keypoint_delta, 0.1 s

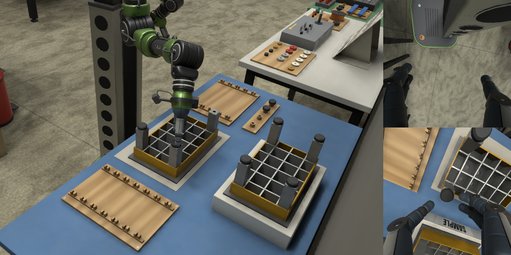R 24 654 841, 0 100 0, 4 0 100, 46, tips 0 -34 146, 12 30 147, -12 29 147. L -116 744 1707, -9 99 4, -89 -10 43, 126, tips 0 75 145, 12 -74 147, -12 -74 147. Base. Camera 822, 6 60 80, 100 -9 0

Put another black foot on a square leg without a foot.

R550495522503501491496501510t500497500i500505500m500508500 L500500501 B500500500
